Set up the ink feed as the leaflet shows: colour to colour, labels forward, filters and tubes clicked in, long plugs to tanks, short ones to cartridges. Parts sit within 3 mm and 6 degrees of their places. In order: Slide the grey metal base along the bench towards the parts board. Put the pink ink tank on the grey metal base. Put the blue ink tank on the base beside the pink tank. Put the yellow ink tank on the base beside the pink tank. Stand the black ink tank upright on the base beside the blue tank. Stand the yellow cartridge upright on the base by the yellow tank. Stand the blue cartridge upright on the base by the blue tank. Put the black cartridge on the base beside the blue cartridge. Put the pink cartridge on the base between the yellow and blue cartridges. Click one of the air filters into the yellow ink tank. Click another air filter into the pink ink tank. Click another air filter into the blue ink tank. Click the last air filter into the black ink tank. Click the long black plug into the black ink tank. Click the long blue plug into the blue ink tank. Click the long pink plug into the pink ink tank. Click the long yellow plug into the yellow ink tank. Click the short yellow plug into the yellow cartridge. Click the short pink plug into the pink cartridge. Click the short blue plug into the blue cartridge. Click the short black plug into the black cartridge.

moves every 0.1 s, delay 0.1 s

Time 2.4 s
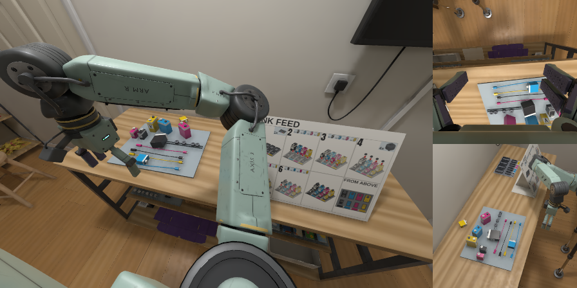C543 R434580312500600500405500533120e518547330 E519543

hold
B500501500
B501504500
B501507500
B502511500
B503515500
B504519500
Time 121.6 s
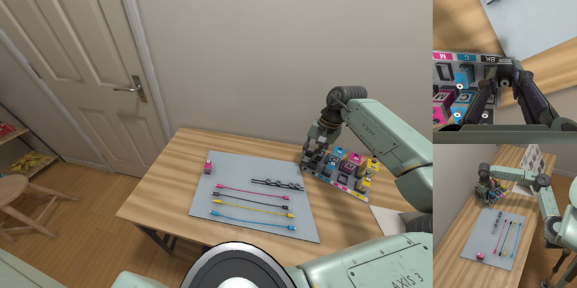C543 R602611353499600500422500562023e594564265 E519543

R524512503501503499500
R511508502500502499500
R503503501
R500500501
hold
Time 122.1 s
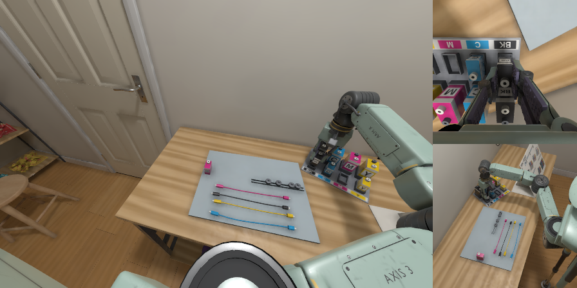C543 R611615354500600500424500565023e595566266 E519543

hold
R500502500
R500505500
R500508500
R500509500
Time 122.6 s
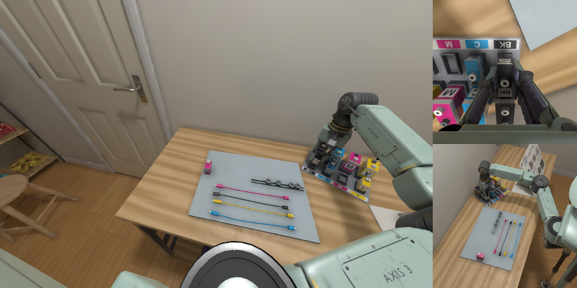C543 R611617354500600500424500565023e595567266 E519543

R500509500
R500507500
R500505500
R500504500
hold
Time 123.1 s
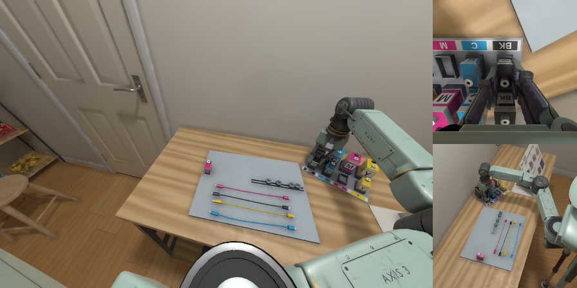C543 R611621354500600500424500565023e595569266 E519543

hold
R500502500500500500510
R500502500500500500509
hold
R500499500
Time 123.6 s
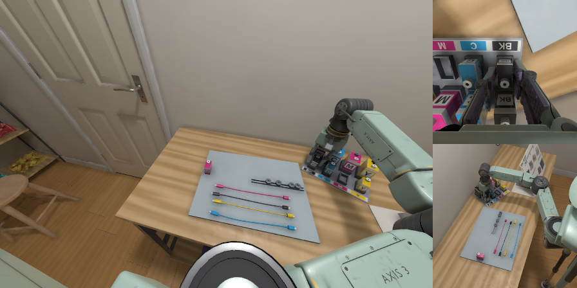C543 R611621354500600500424500565032e595569266 E519543

R500498500
R500494500
R500488500
R500482500
R500479500
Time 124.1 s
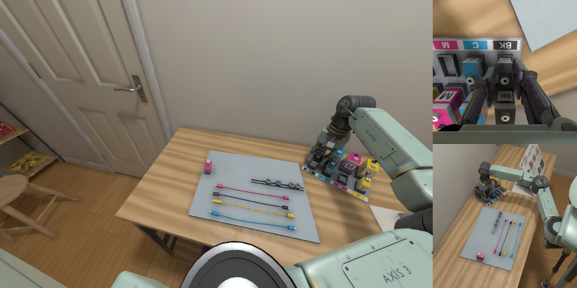C543 R611616354500600500424500565032e595567266 E519543

R500482500
R500487500
hold
R500498500
hold
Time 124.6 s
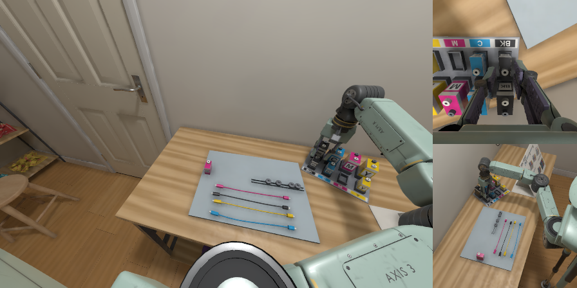C543 R611611354500600500424500565032e594564266 E519543

hold
R492490493500500500506
R483481487501499500500
R473479486501498499500
R464485490502496499500
R455492496502494499500
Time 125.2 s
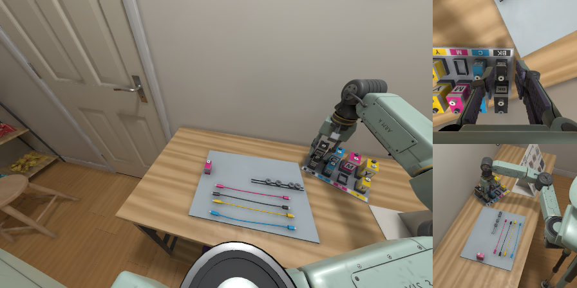C543 R600604349501600502422500563038e595560260 E519543

R448495499503493499500
R444497501503493499500
R444498501503493500500
R445498501502493500500
R444498501503492499500
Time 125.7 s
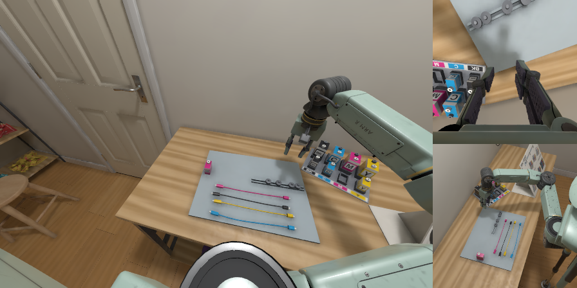C543 R573602349503600508415499553038e594558259 E519543

R443498501503492499500e496493512
R445499501503493499500e495491514
R445501500503493499500
R445503498503493499500
R443504496503492500500
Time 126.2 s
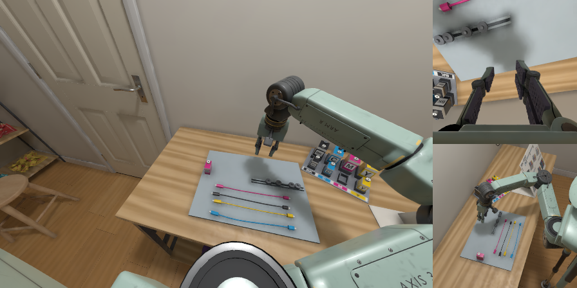C543 R543602349506599514409499541038e591554267 E519543

R445504496503493500500
R445504496503493499500
R445504496503493499500
R444504496503493499500
R445504496503493500500e481500538
